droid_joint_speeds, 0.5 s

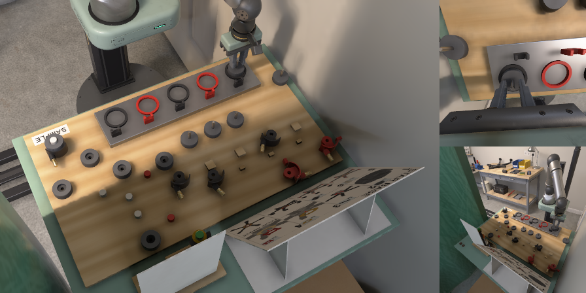R joints -9 25 24 110 -13 48 40, 454 225 866, 0 0 -100, 0 -100 0, 22. Torso joints 422. Camera 1214 -358 1988, -41 30 -86, 49 87 7

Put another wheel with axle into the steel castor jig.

[0.12, 0.08, 0.26, -0.27, -0.06, 0.20, -0.63, 0.80, 0.000]
